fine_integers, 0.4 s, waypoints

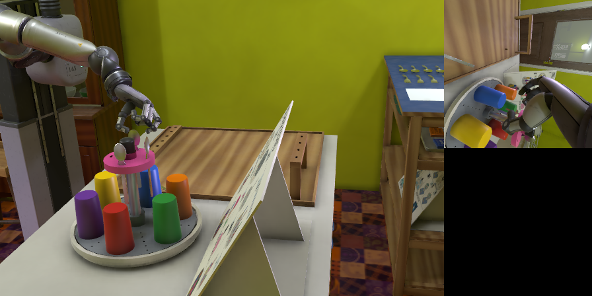R 645 -361 966, 22 -60 -77, 93 37 -2, 24, tips 13 14 91, 14 64 92, 5 36 62, -8 34 55. Base. Camera 1329 -1185 1336, -46 81 -37, 88 48 -4
64496,-36131,96626,14129,21026,-5332,2365,1323,1419,9083,1362,6444,9165,511,3643,6227,-835,3361,5515,0,0,0

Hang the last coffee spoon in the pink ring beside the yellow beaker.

61714,-32528,92804,14435,26124,-1038,2385,1330,1393,9142,1363,6459,9170,513,3658,6174,-838,3379,5501,7,-8,0
